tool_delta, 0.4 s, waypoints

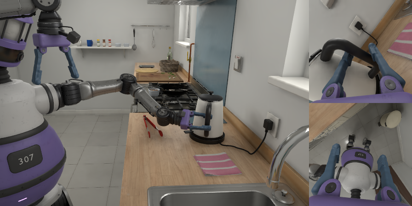R -283 139 655, 0 100 0, -66 0 -75, 100. L 249 404 960, 96 1 -26, -22 60 -77, 44. Camera 536, 0 31 95, 100 -1 0

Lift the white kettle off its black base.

R506487508507494511493 L537484486496504505496
